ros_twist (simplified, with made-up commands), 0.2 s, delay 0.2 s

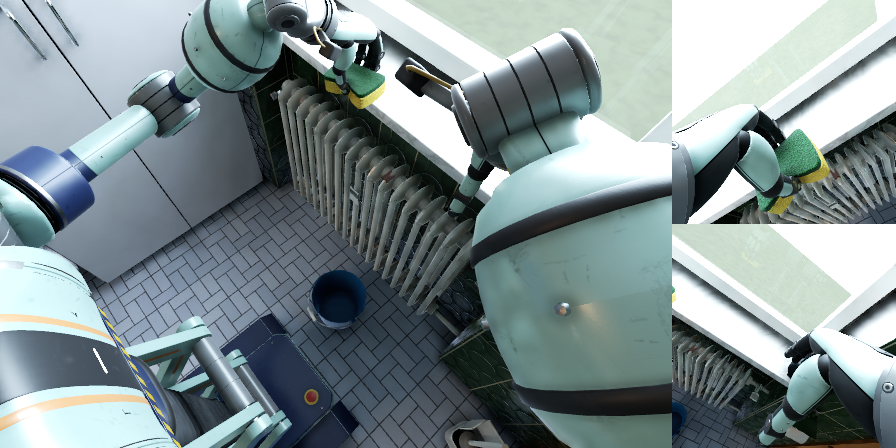R 571 -132 1201, 0 0 -100, 100 0 0, 96, tips 15 -12 123, 21 106 124, 4 106 125, -13 107 122. L 648 172 1112, 11 0 -99, -99 0 -11, 40, tips 16 -17 124, 21 -72 125, 4 -72 125, -13 -69 122. Camera 269 -204 1554, 31 36 -88, 75 -66 0

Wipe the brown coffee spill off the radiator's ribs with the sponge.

right_twist: {linear: {x: 0.000, y: 0.000, z: 0.000}, angular: {x: 0.00, y: 0.00, z: 0.00}}
right_gripper: {position: 0.096}
right_thumb: {thumb_x: 0.000, thumb_y: 0.000, thumb_z: 0.000}
right_index: {index_x: 0.000, index_y: 0.000, index_z: 0.000}
right_middle: {middle_x: 0.000, middle_y: 0.000, middle_z: 0.000}
right_ring: {ring_x: 0.000, ring_y: 0.000, ring_z: 0.000}
left_twist: {linear: {x: -0.019, y: 0.009, z: 0.007}, angular: {x: 0.00, y: 0.00, z: 0.00}}
left_gripper: {position: 0.028}
left_thumb: {thumb_x: 0.000, thumb_y: 0.000, thumb_z: 0.000}
left_index: {index_x: 0.000, index_y: 0.000, index_z: 0.000}
left_middle: {middle_x: -0.001, middle_y: -0.008, middle_z: 0.006}
left_ring: {ring_x: 0.000, ring_y: 0.000, ring_z: 0.000}
